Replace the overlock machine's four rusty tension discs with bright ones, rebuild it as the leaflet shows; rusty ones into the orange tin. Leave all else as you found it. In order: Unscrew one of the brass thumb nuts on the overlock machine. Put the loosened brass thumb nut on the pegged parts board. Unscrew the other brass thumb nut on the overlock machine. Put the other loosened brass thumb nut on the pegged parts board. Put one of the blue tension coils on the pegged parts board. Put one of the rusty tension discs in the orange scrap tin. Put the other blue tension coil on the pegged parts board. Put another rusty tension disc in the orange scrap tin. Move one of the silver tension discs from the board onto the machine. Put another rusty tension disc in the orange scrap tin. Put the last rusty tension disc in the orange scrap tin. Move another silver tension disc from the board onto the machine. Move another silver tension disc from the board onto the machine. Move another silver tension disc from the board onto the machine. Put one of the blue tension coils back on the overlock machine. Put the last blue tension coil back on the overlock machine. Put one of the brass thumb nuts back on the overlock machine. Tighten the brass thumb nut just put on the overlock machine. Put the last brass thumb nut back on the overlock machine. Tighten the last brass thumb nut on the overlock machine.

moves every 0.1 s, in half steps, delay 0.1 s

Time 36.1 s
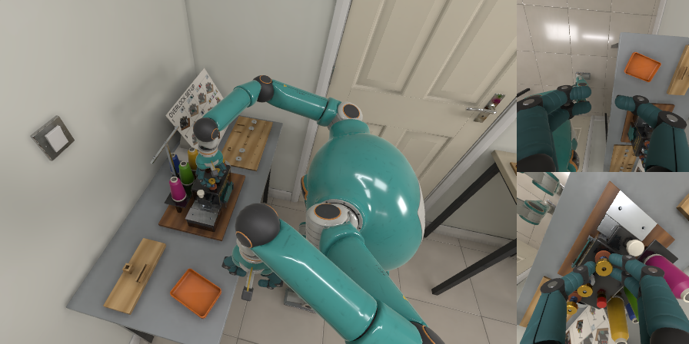C549 R465681397500600500413500450018t500482647i512516648m488517647e507625460 L503650302500600500402500522030t500524629i512477631m488477631e562613261

R499500502502392501500t500517493i500490495m500488495
R497500501503392499500t500518492i500488495m500487495e497512501
R497500501503392499500
R497498501502390501500m500487495e498504499
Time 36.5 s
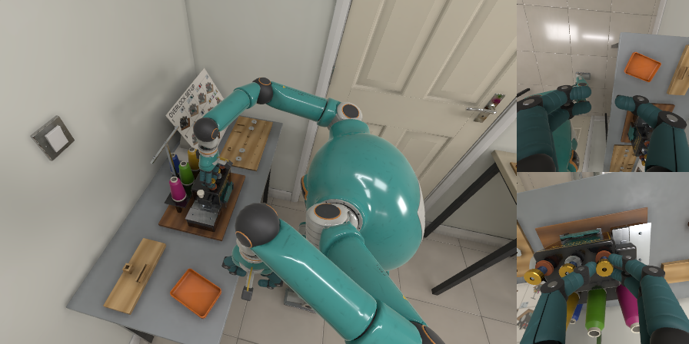C549 R465681398500600500487500401014t500484645i512516646m488516647e506628460 L503650302500600500402500522030t500524629i512477631m488477631e562613261

R498498499500390500500t500516493
R496500498503390499500
R496500498503392499500
R499498497502392501500e497506496
